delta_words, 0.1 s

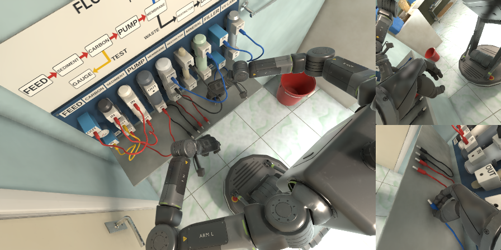R 34 955 525, -9 99 11, -96 -5 -29, 9, tips 15 32 124, 24 59 125, 6 53 125, -10 40 63, -21 40 56. L 1 908 223, 0 100 0, -89 0 -46, 21, tips 15 -29 125, 24 -65 126, 6 -65 125, -10 -40 67, -22 -39 60. Base. Camera 972, -10 92 37, 99 11 0

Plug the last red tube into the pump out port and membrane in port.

R right 3 up 1 near 4 tipaway 0 close 9t501509497i499497499m500496498r500500497l500500498 L right 0 open 1t500500500i500500500m500500500r499500501l500500500 B500500500
